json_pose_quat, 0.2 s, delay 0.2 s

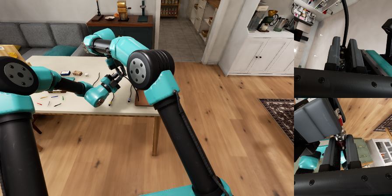R 662 14 279, -33 -30 -89, 36 -92 18, 14. L 704 32 248, 62 -74 26, 24 50 83, 14. Camera 50 -14 703, 69 -12 -71, -17 -99 0
{"right": {"position": [0.662, 0.014, 0.279], "rotation": [0.126, 0.959, 0.161, -0.196], "gripper": 0.014}, "left": {"position": [0.704, 0.032, 0.248], "rotation": [0.791, 0.497, 0.350, 0.068], "gripper": 0.014}}

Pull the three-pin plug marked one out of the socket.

{"right": {"position": [0.658, 0.012, 0.281], "rotation": [0.126, 0.959, 0.160, -0.195], "gripper": 0.000}, "left": {"gripper": 0.000}}
